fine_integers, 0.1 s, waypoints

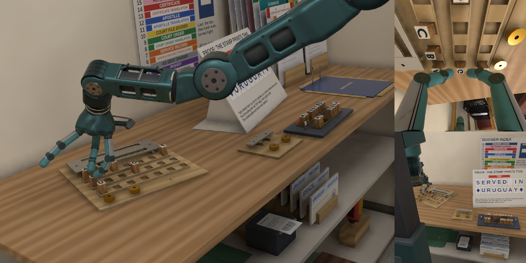R 645 274 59, 10 29 -95, -65 74 16, 91, tips 0 -24 152, 20 12 152, -99 57 134. Base. Camera -237 947 519, 59 -74 -34, -80 -60 -8
64537,27359,5861,-10060,27464,3542,9086,0,-2373,15227,2038,1177,15225,-9867,5697,13422,0,0,0

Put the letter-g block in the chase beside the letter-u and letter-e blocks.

64636,27336,4118,-9984,27353,3562,9074,0,-2303,15232,2054,1128,15229,-9885,5713,13419,39,4,8
